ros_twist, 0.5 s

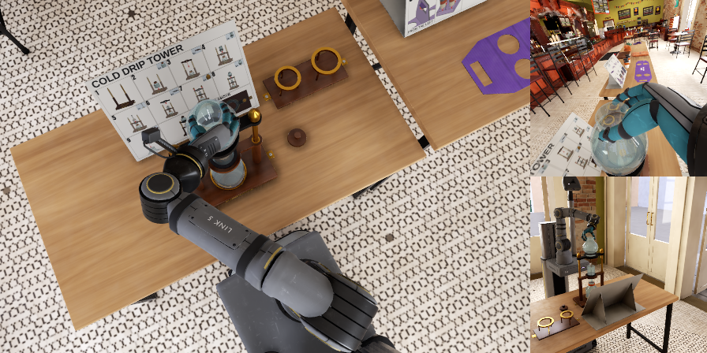R 450 23 480, 79 -15 -60, -20 -98 -3, 48, tips 13 10 107, 22 70 107, 2 71 105. Base. Camera 136 74 1210, 21 -12 -97, -48 -88 0

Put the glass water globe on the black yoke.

twist: {linear: {x: 0.000, y: -0.001, z: -0.018}, angular: {x: 0.00, y: 0.00, z: 0.00}}
gripper: {position: 0.035}
thumb: {thumb_x: -0.004, thumb_y: -0.052, thumb_z: 0.007}
index: {index_x: 0.002, index_y: 0.028, index_z: 0.002}
middle: {middle_x: 0.000, middle_y: 0.023, middle_z: 0.006}
cmd_vel: {linear: {x: 0.000, y: 0.000}, angular: {z: 0.000}}
